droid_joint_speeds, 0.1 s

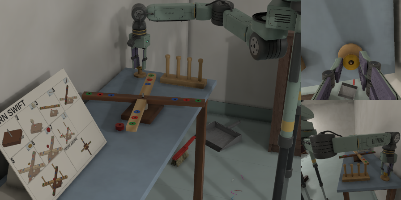R joints 52 94 -92 77 -86 89 -57, 816 -141 54, 0 0 -100, 99 -14 0, 30. Torso joints 618. Base. Camera -57 1765 898, 36 -82 -44, -92 -39 -1

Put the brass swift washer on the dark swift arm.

[0.01, 0.22, 0.19, 0.23, 0.18, 0.20, -0.14, 0.99, 0.000, 0.000, 0.000, 0.00]
